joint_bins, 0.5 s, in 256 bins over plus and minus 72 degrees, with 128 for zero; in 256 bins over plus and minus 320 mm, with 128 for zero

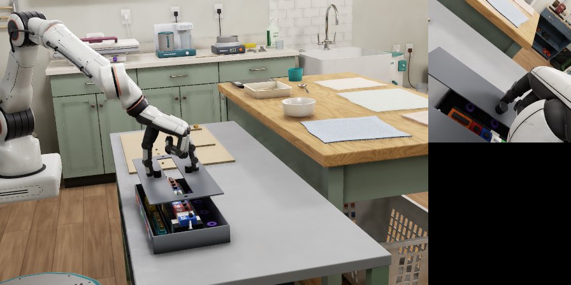R joints 55 25 89 24 60 -94, 525 -444 128, 0 0 -100, 100 3 0, 72, tips 21 6 177, 21 135 179, 9 64 89, -15 61 80, -32 60 72. Torso joints 405. Base. Camera 339 -1883 605, 20 94 -27, 97 -23 -5

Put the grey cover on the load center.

134 145 107 124 136 124 106 128 128 128 128 128 128 128 128 128 128 128 128 128 128 128 128 128 128 128
